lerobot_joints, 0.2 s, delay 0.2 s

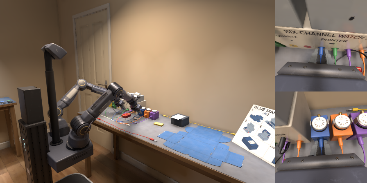R joints 5 42 13 79 -58 30 38, 699 -206 46, 64 0 -77, 1 -100 0, 18. L joints -13 54 17 70 -70 43 60, 697 23 46, 64 -1 -77, -1 -100 0, 22. Torso joints 369. Base. Camera -457 -1138 560, 75 63 -20, 64 -77 1
{"right_j1.pos": 4.7, "right_j2.pos": 42.2, "right_j3.pos": 13.2, "right_j4.pos": 78.7, "right_j5.pos": -57.8, "right_j6.pos": 30.0, "right_j7.pos": 38.1, "right_grip.pos": 16, "left_j1.pos": -12.8, "left_j2.pos": 54.0, "left_j3.pos": 16.9, "left_j4.pos": 70.2, "left_j5.pos": -70.4, "left_j6.pos": 43.0, "left_j7.pos": 60.1, "left_grip.pos": 20, "t1.pos": 369.2, "forward.pos": 0.0, "left.pos": 0.0, "turn_left.pos": 0.0}

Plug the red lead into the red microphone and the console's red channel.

{"right_j1.pos": 3.4, "right_j2.pos": 40.2, "right_j3.pos": 11.9, "right_j4.pos": 80.8, "right_j5.pos": -58.3, "right_j6.pos": 30.4, "right_j7.pos": 41.0, "right_grip.pos": 21, "left_j1.pos": -14.0, "left_j2.pos": 52.6, "left_j3.pos": 16.2, "left_j4.pos": 72.0, "left_j5.pos": -70.7, "left_j6.pos": 44.0, "left_j7.pos": 62.9, "left_grip.pos": 22, "t1.pos": 369.3, "forward.pos": -0.5, "left.pos": 0.0, "turn_left.pos": 0.0}
